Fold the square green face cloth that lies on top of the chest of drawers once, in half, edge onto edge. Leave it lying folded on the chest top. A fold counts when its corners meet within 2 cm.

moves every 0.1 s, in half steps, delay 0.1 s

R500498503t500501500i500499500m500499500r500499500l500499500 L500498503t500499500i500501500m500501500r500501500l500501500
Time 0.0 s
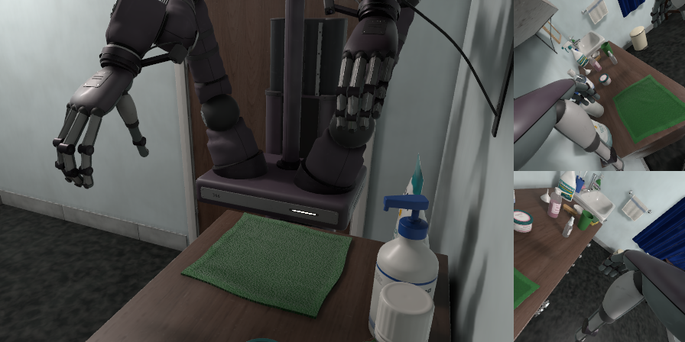C523 R444556397500600500460500408115t515476637i521609641m504609641r487610636l472611618e455485513 L541538408500600500540500592114t515524637i521391641m504391641r487390636l472389618e592487514

R505502504t500511502i500488500m500488500r500488500l501490503 L502500507499502502500t500489502i500512500m500512500r500512500l501510503
R511506509t500512502l501489502 L505502512496504502500t500488502l501511502
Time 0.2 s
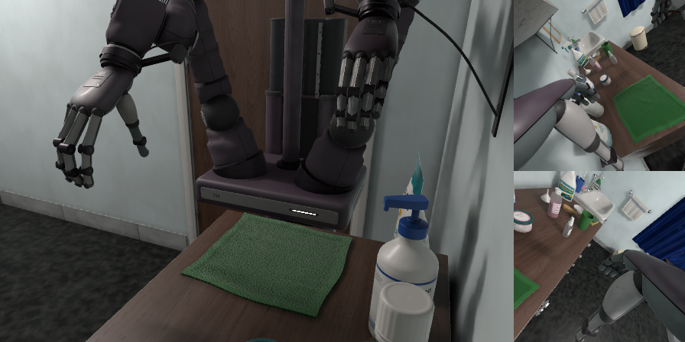C523 R444556397500600500460500408115t515477638i521608641m504609641r487609636l472610619e455485513 L541538408500600500540500592114t515523638i521392641m504392640r487391636l472390619e592487514

R525514516t500516501i500489500m500488500r500488500l500486501 L510512522492510504500t500484501i500511500m500512500r500512500l500514501
R540522527t500514500i500488500m500488500r500488500l500488500 L515526531486516507500t500486500i500512500m500512500r500512500l500512500
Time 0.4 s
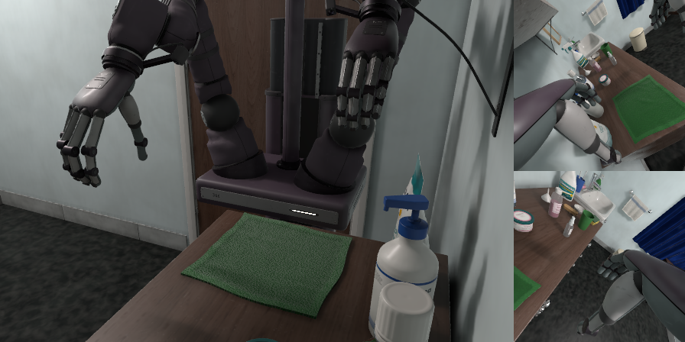C523 R445557397500600500460500408097t515487639i521598641m504598641r487599636l473600621e455484513 L541539409499600499542501591096t515513639i521402641m504402640r487401636l473400621e592487515

R558530536t500512500i500488500m500488500r500488500l500488500 L514544533484520510500t500488500i500512500m500512500r500512500l500512500
R572538545t500512500i500488500m500488500r500488500l500488500 L512562529481524513500t500488500i500512500m500512500r500512500l500512500
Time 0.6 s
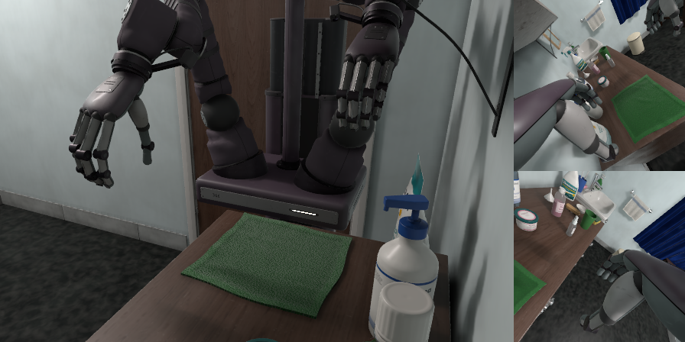C523 R448559399500600500460500408079t515497639i521590641m504591641r487591636l473591621e455484515 L542541411497600495546506589079t515503639i521410641m504410641r488409636l473409621e594489519

R581540550499498502500t500511500i500488500m500488500r500488500l500488500 L507574516483526514500t500489500i500512500m500512500r500512500l500512500
R582542551t500510500i500488500m500488500r500488500l500488500 L502580507484526513500t500490500i500512500m500512500r500512500l500512500
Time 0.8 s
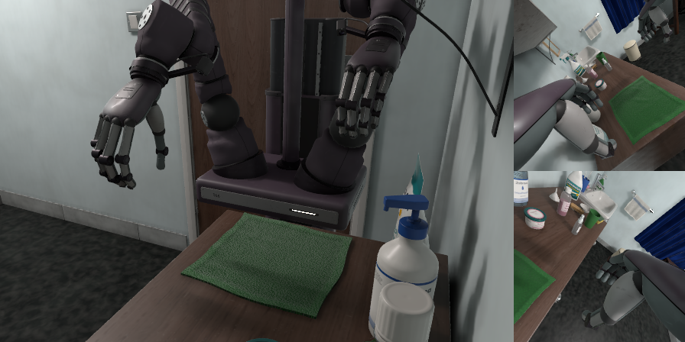C523 R455562403500600500460500408065t515504640i521583641m504583641r488584636l473583621e456483517 L543547413493599490552512584064t515496640i521417641m504417641r488416636l473417621e597492523

R584540553500500500500t500507500i500488500m500488500r500488500l500489500 L497580497489524509500t500493500i500512500m500512500r500512500l500511500
R581540553i500493500m500490500r500494500l500495500 L492578491495520506500i500507500m500510500r500506500l500505500
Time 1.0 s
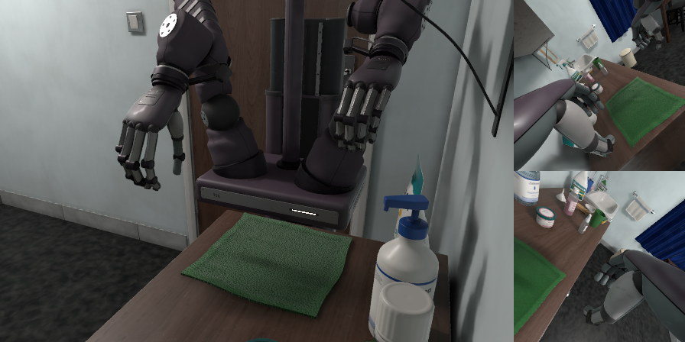C523 R462566407499600500460499408050t515510640i521575641m504575641r487575636l473575621e456483520 L543554413488598486558518579050t515490640i521425641m504425641r488425636l473425621e601494524

R582540554500502500500t500504500i500495500m500495500r500495500l500496500 L490578487500518503500t500496500i500505500m500505500r500505500l500504500
R581540553500502500500t500505500i500496500m500497500r500496500 L489578482503514500500t500495500i500504500m500503500r500504500
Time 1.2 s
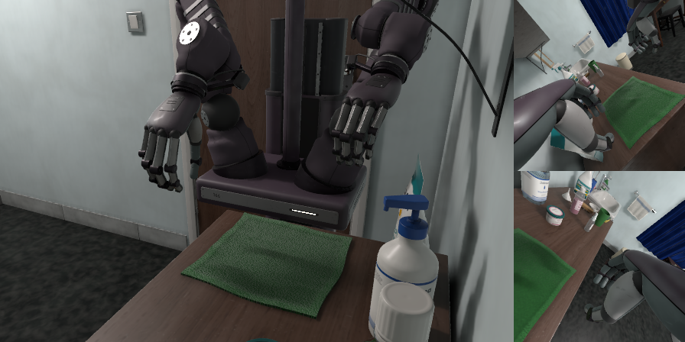C523 R469569412499600500460499408042t515513640i521570641m504568641r488571636l473572621e457482522 L542561412485598486562520576042t515487640i521430641m504432641r488429636l473428621e604495521

R581542553500504500500t500500499i500496499m500498499 L489578482507512495500t500500499i500504499m500502499
R578544553t501513497i500489497m500494498 L487578481512510492500t501487497i500511497m500506498
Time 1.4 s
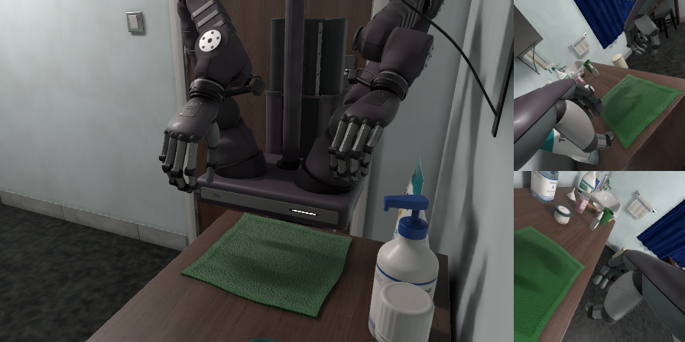C523 R477573416499600499459499409037t515516640i521567641m504567641r488568636l473570621e458482523 L541568410485598488566519573037t515484640i521433641m504433641r488432636l473430621e605494516

R574548552503504500500t500505499i500497499m500498499 L487574481515508489500t500495499i500503499m500501499
R568550547503504500500t501515498i500494498m500497499 L487570484516506487500t501485498i500506498m500503499
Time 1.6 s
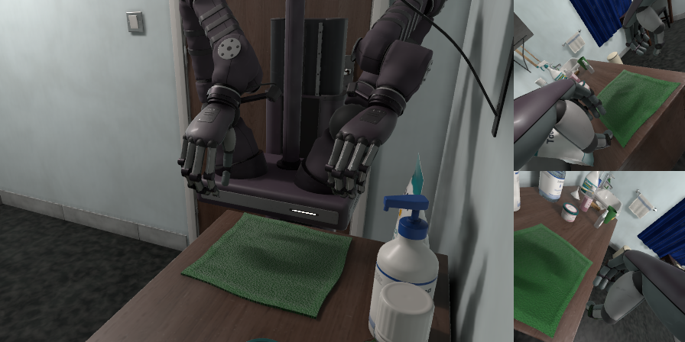C523 R483577420499600499458499409026t516521638i521561639m504564639r488567636l473570621e459482523 L540574409487599492568515572026t516479638i521439639m504436639r488433636l473430621e604492509

R557548538503504500500t499495502i500506502m500503501 L490560487513504488500t499505502i500494502m500497501
R545542530500504500500 L492552491512502489500
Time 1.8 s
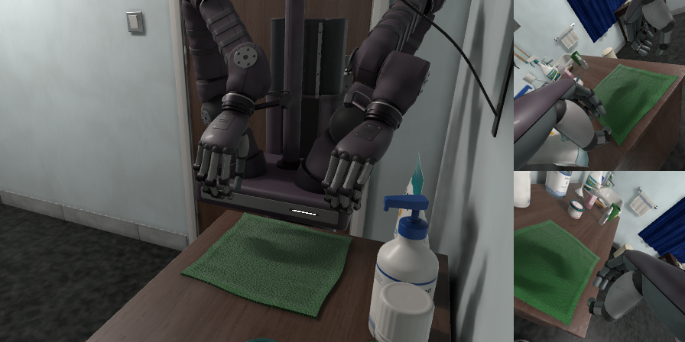C523 R489581424499600500457500410020t516527638i521560638m504563639r488567636l473570621e462481523 L539581408491600497570508571020t516473638i521440638m504436639r488433636l473430621e601489502

R529534522 L494538495509502492500
R518526516500502500500 L496526499508502494500
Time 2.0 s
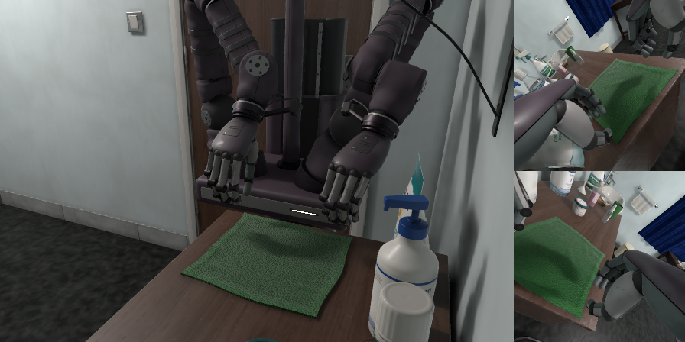C523 R493585426499600500456500410032t515519640i521566641m504566640r488567636l473570621e464481521 L539585407494600501571504571031t515481640i521434641m504434640r488433636l473430621e598488497

L497514500
R505506504t500499500
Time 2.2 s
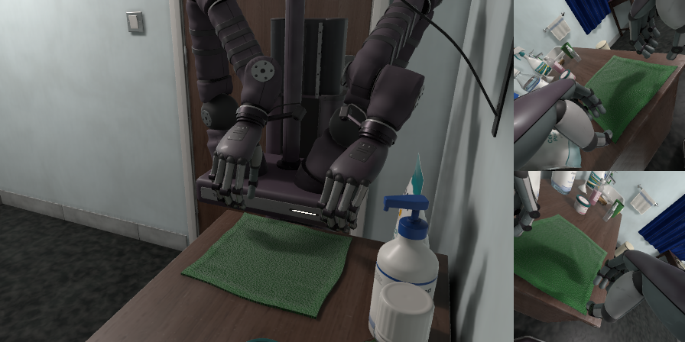C523 R495587427499600500455500411033t515518640i521566641m504566640r488567636l473570621e466481521 L539587407496600503571501570033t515482640i521434641m504434640r488433636l473430621e597487493

hold
hold
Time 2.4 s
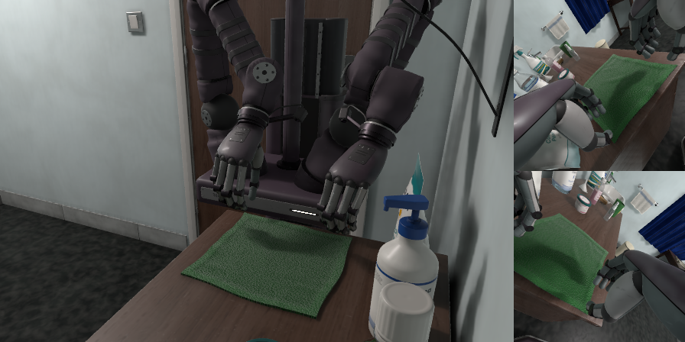C523 R495588427499600501455500411034t515518640i521566641m504566640r488567636l473570621e466481520 L539588407496600503571500570033t515482640i521434641m504434640r488433636l473430621e596487492

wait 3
R497498503 L500496503
hold
L497496503
